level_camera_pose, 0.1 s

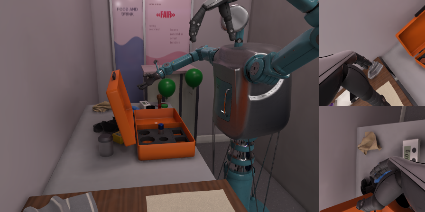R -116 331 1522, -58 -11 -81, -48 85 23, 70, tips 15 4 124, 21 89 125, 4 89 125. L 152 25 701, 0 100 0, 99 0 15, 96, tips 15 12 123, 21 -106 124, 4 -106 125. Base. Camera 1340, 0 31 95, 100 0 0
R471583631442489419452585523070t500500500i500500500m500500500 L538506425500600500599500515096t500500500i500500500m500500500 B500500500

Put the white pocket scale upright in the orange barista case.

R468583642416476452476597495070
